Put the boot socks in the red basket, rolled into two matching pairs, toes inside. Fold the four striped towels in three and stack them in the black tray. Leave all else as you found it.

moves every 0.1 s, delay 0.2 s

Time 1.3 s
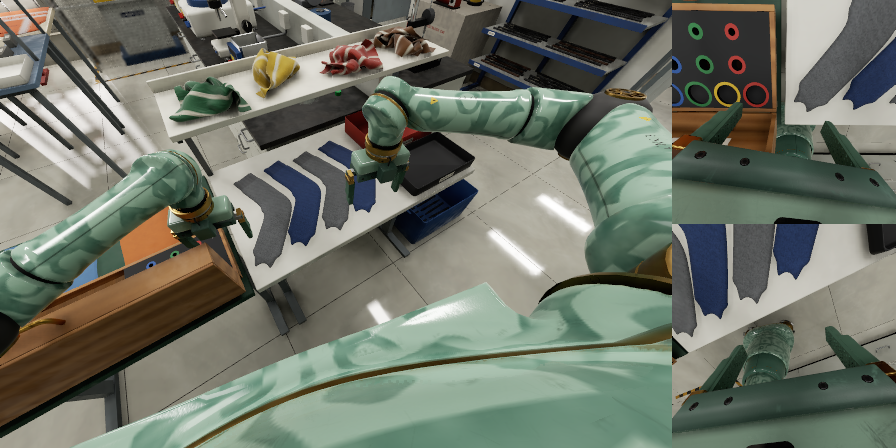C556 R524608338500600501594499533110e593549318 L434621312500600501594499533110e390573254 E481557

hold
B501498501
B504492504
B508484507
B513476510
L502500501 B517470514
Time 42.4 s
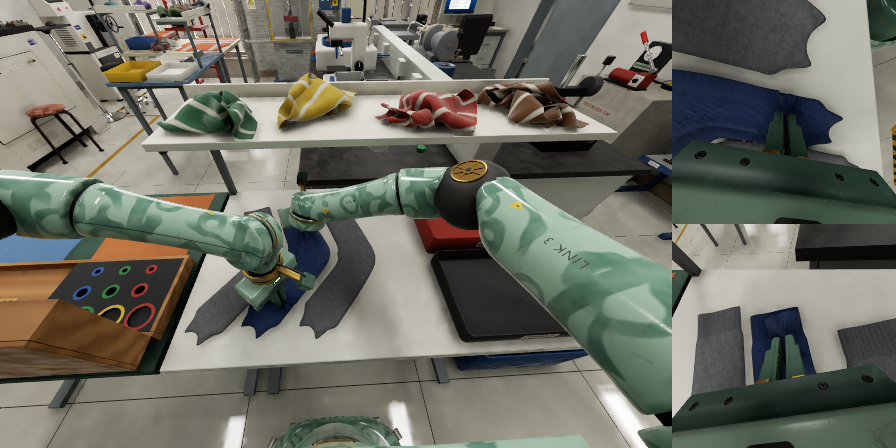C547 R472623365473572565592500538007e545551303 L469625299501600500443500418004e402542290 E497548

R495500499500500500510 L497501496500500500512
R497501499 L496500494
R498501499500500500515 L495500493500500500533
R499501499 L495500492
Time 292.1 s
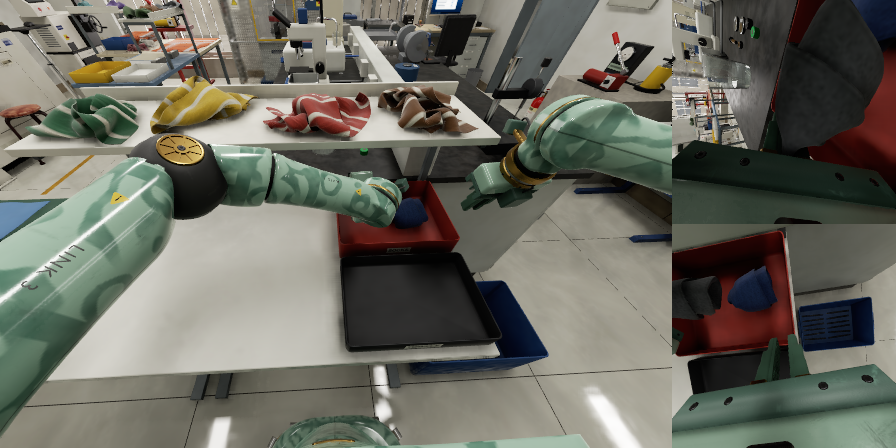C547 R575587336495593537599500513013e629541266 L512602367487557581509582444007e458540297 E497548

L499507518
L499505517502500500500
L499503515503500500500
L499501513503500500500
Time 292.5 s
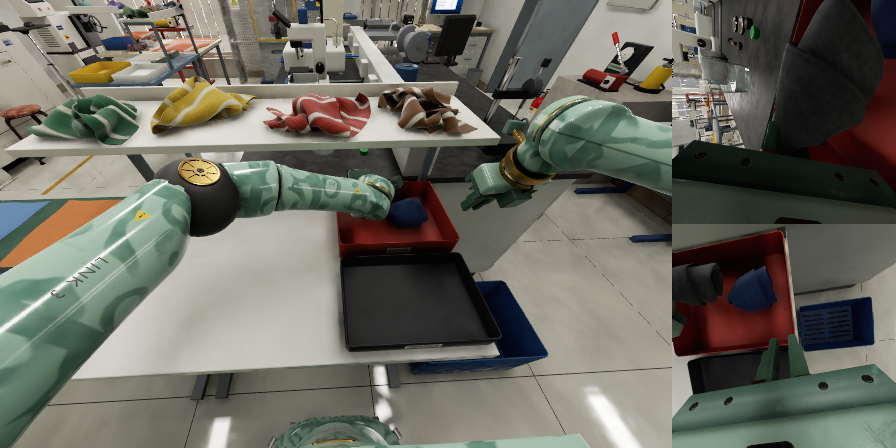C547 R575587336495593537599500513013e629541266 L512606375488556582508583444007e460546297 E497548

L499500509502500500500e503510498
L500499505502500500500e501509499
L499499503
hold
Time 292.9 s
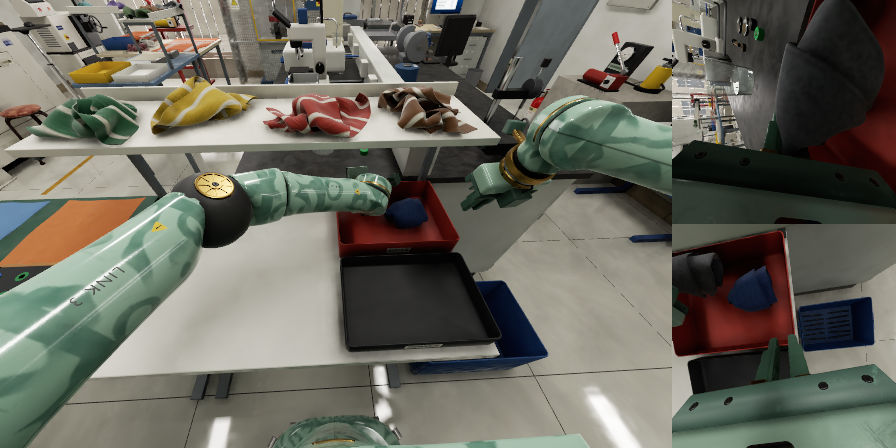C547 R575587336495593537599500513013e629541266 L511606380487554583508584447007e462551295 E497548

hold
hold
hold
hold
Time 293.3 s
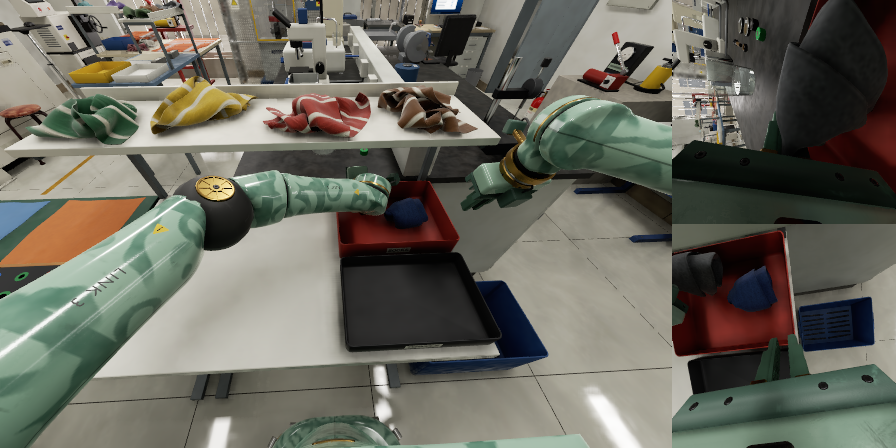C547 R575587336495593537599500513013e629541266 L511606380488553584508585448007e463552295 E497548

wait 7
L500501498
L500503497
L500506496
L500509494
L501510492499500500500
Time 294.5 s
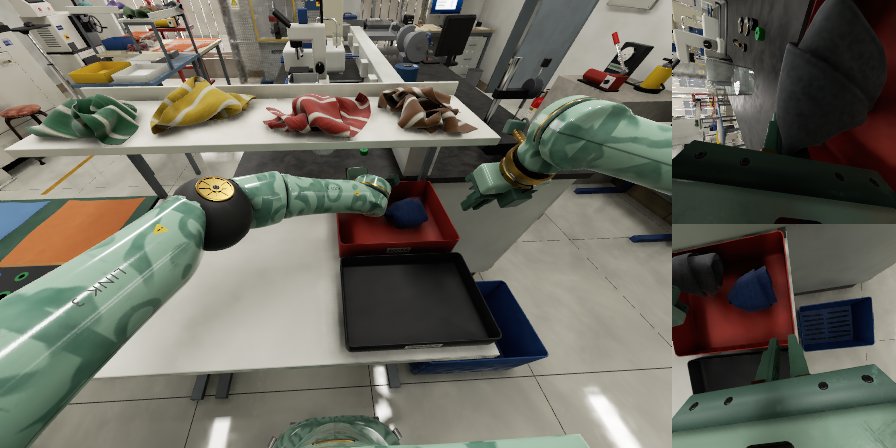C547 R575587336495593537599500513013e629541266 L511607380487553584508585448007e462552295 E497548

L501509490498500500500
L500507488498500500500
L500507487497500499500
L500507488497500499500
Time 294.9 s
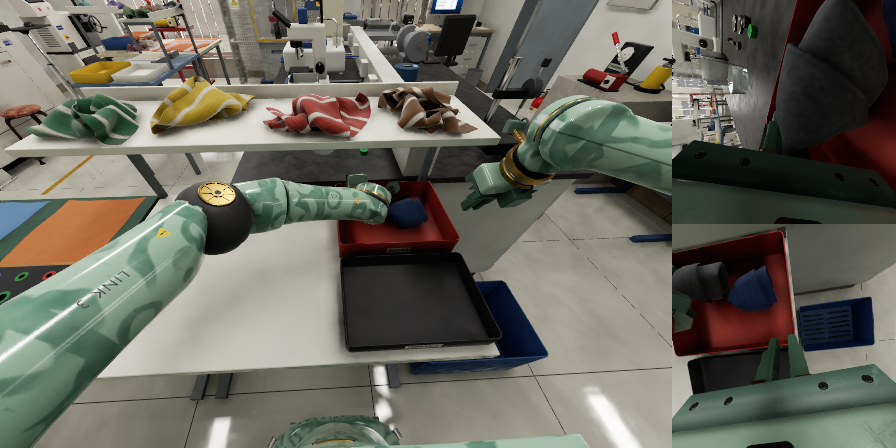C547 R575587336495593537599500513013e629541266 L512611377487554583508584446007e462554295 E497548

L500508489497500500500
L501510490496500500500
L501511491495500499500
L500511493495500499500
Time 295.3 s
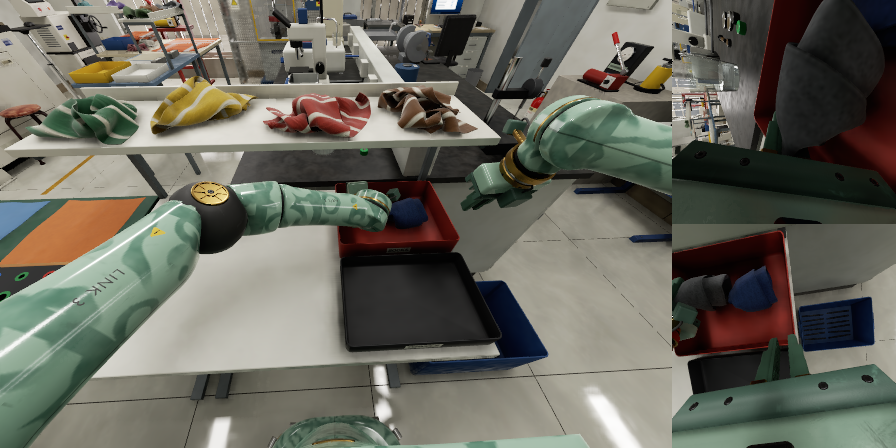C547 R575587336495593537599500513013e629541266 L512614372488558581508582443007e460554296 E497548

L500511494495500499500
L500509496496500499500
L500505497
L500502498
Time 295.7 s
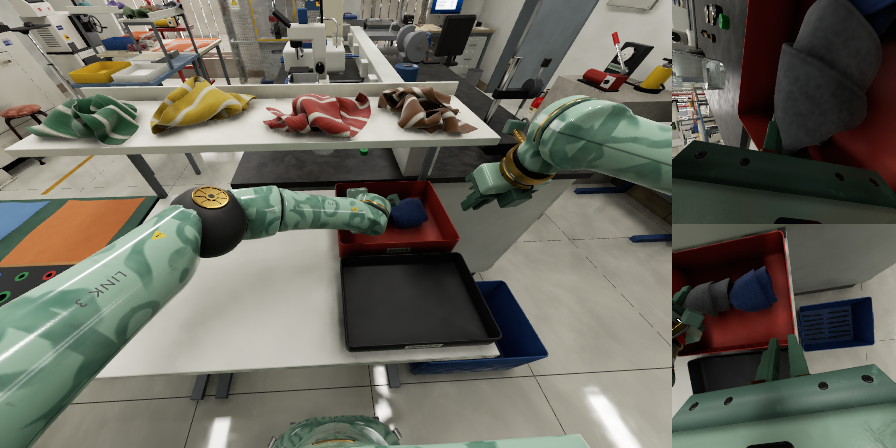C547 R575587336495593537599500513013e629541266 L512620369489565576509576436007e459556295 E497548

hold
hold
hold
L499499500499500500500
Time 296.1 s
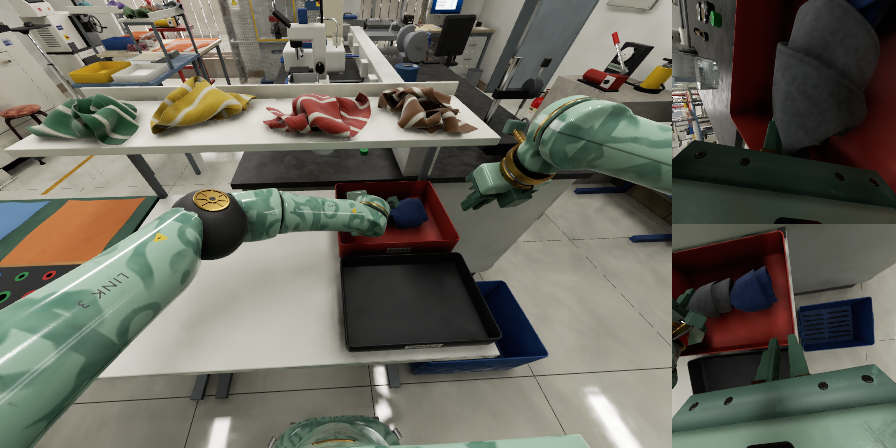C547 R575587336495593537599500513013e629541266 L512621368489565575510576435007e459557295 E497548

L499499500499500500510
L498498500499500500500
L498497500499500500518
L498497500498500499500
L498497500498500499514
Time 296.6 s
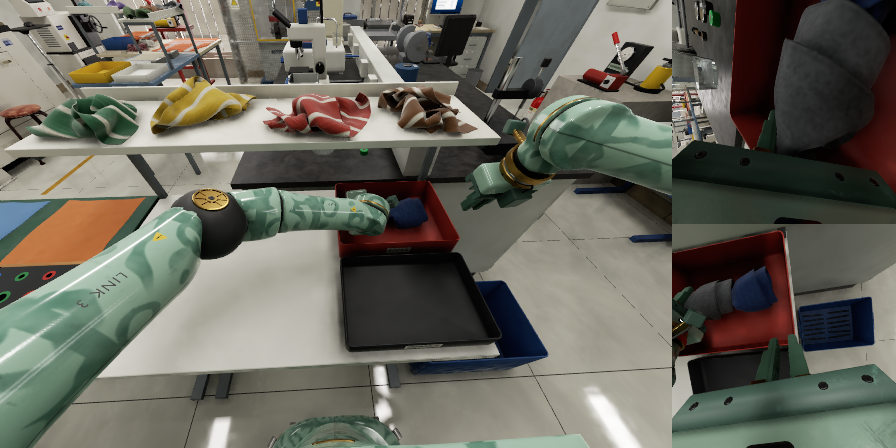C547 R575587336495593537599500513013e629541266 L512621368489566574510575434029e459556296 E497548

L498497499498500500500
L498496498498500500507
L498494497
L498491496
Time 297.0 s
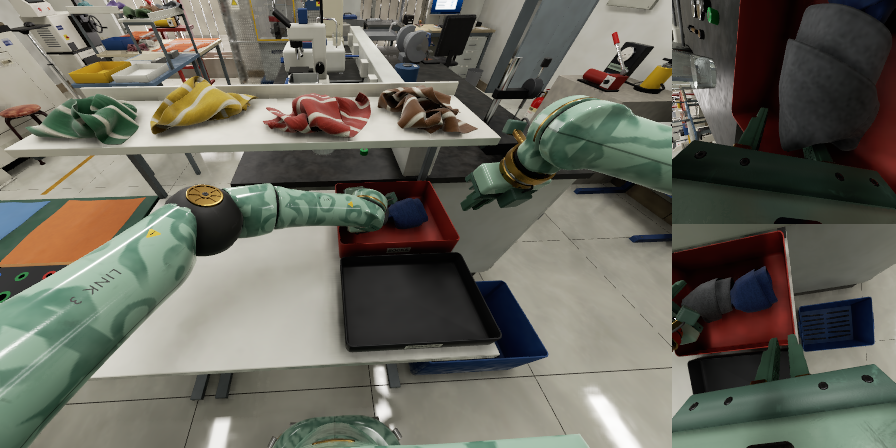C547 R575587336495593537599500513013e629541266 L511620368489568572510573432044e458556296 E497548

L499489493e495489503
L499487491
L500486490
L500486490500500500503
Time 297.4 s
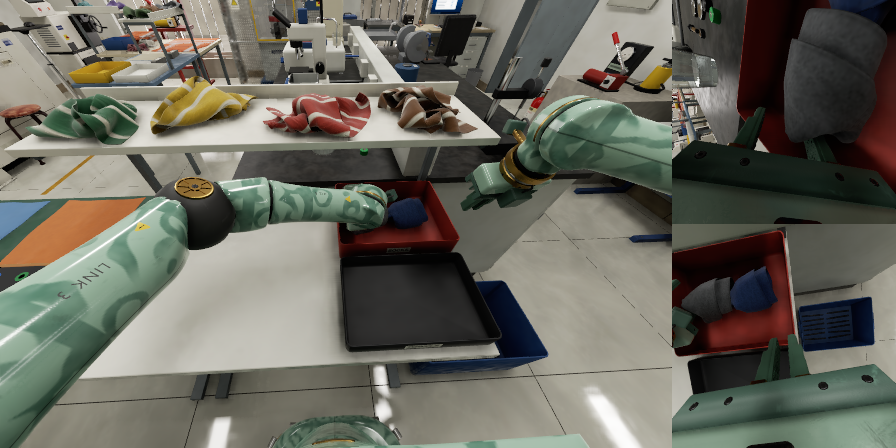C547 R575587336495593537599500513013e629541266 L510616366490569572510572432051e455551297 E497548

L499486490
L499487488501500500500
L499486487502500500500
L499486487
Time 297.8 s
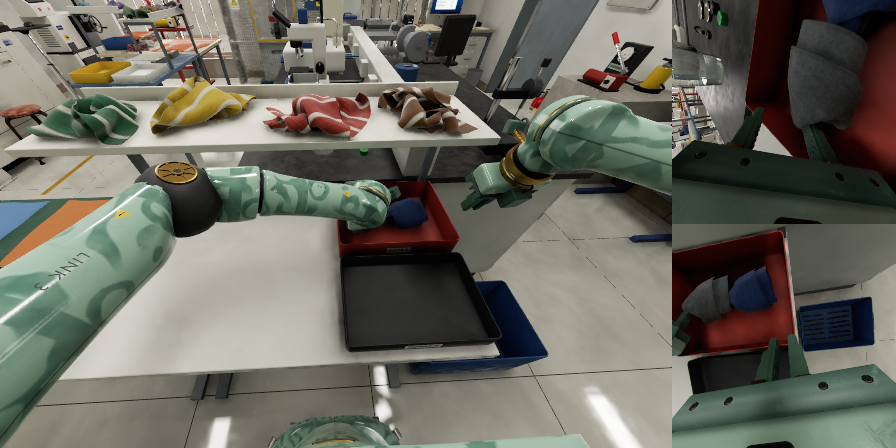C547 R575587336495593537599500513013e629541266 L510611362490569572510572432054e452548298 E497548

L499486486501499501500
L498485484
L496485481499500500500
L495485481e491484501
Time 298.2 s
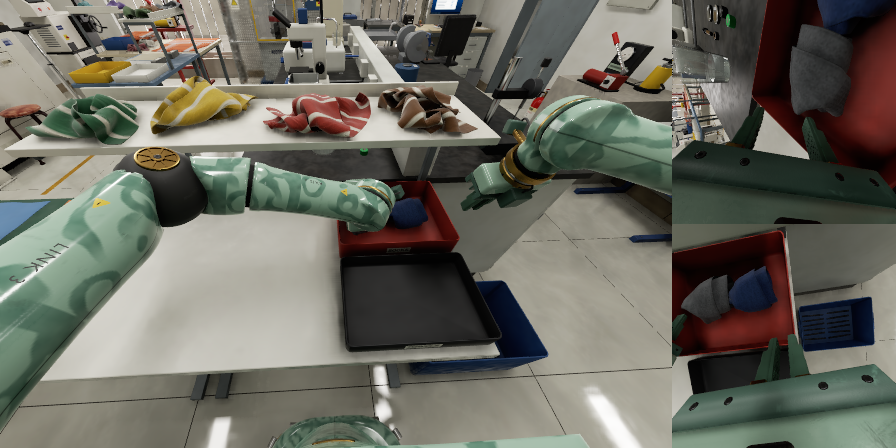C547 R575587336495593537599500513013e629541266 L510605357489567573510574433054e450544299 E497548

L494486480499500500500e492483500
L494485480498499500500
L493485480497499499500
L490487479495499498500
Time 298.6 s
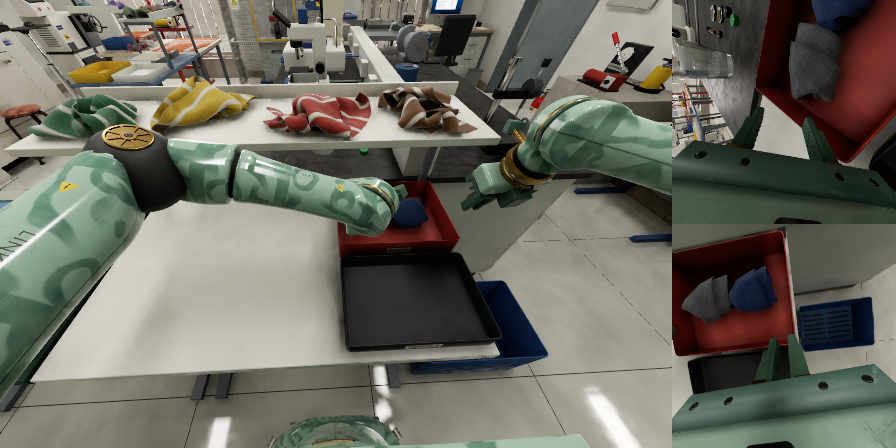C547 R575587336495593537599500513013e629541266 L508599349490568573510573433054e446538299 E497548

L485488479491499497500
L482490478488499496503
L480490477486499495500
L479490477486498495500
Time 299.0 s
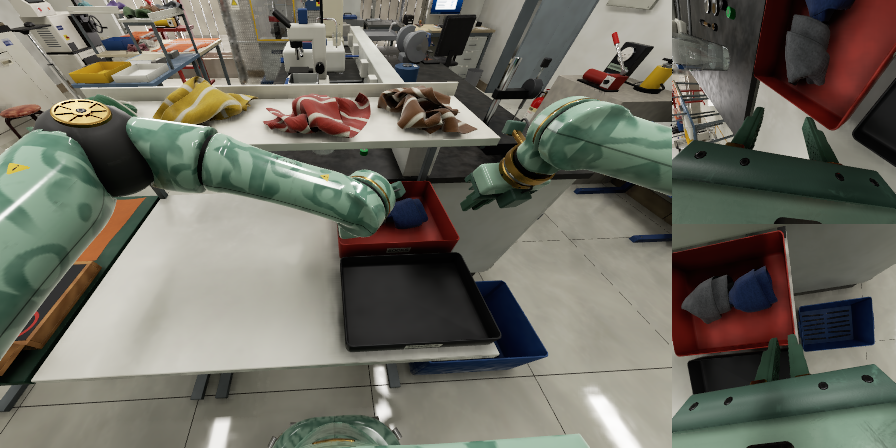C547 R575587336495593537599500513013e629541266 L503594340491574567513568428054e439532299 E497548

L480489478486498495500
L482491479487498495500
L486493484490499496500
L491495490493499498503
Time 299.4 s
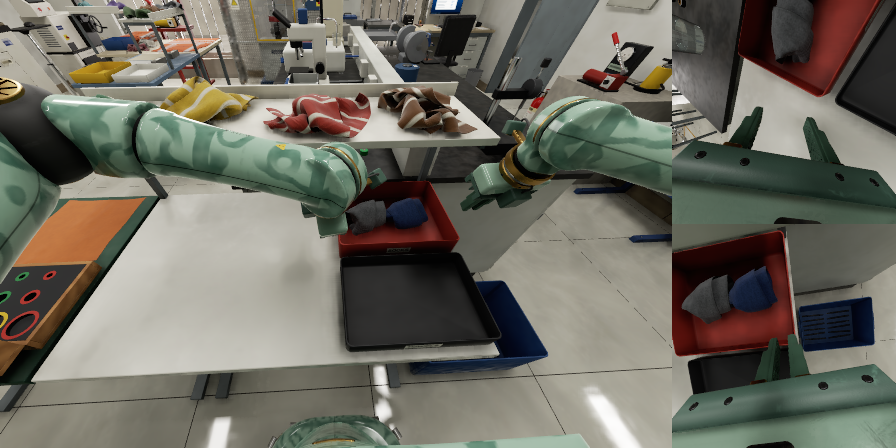C547 R575587336495593537599500513013e629541266 L495589331495585552518552416057e427527297 E497548

L496498495
L499499498
hold
hold
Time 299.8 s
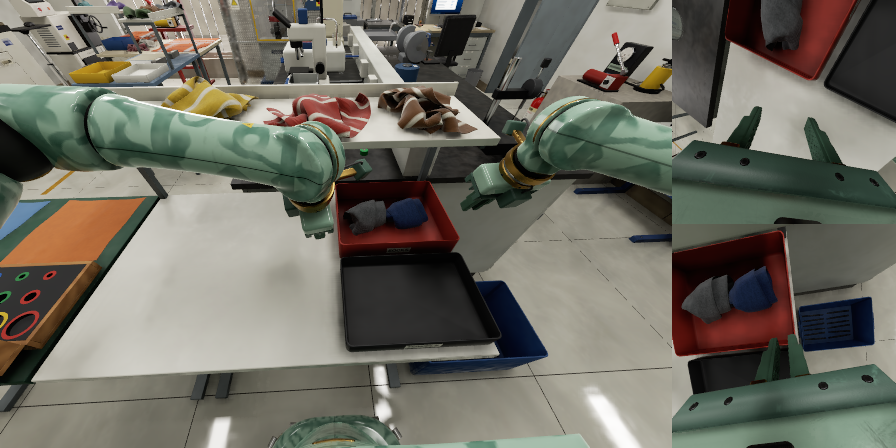C547 R575587336495593537599500513013e629541266 L491587326498591542521542412060e421526295 E497548

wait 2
R500498499 L500498499
R500493499e500498499 L500493499e500492497
R500486499e499493498 L500487499e500483495
R500480499501500500500e498487498 L500481499e501477493
